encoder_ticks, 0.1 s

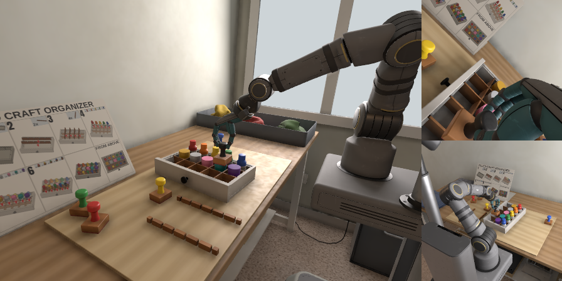R joints -101 37 -80 118 34 25 12, 455 194 163, 0 0 -100, 100 -10 0, 22, tips 12 23 104, 18 58 105, 4 58 105. Torso joints 507. Base. Camera 123 840 421, 48 -82 -32, -86 -52 4
896,2467,1136,3394,2431,2334,2189,22,12,23,104,18,58,105,4,58,105,507,0,0,2048

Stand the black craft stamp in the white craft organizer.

871,2530,1176,3409,2465,2320,2262,8,14,39,99,17,45,102,4,53,103,507,0,0,2048
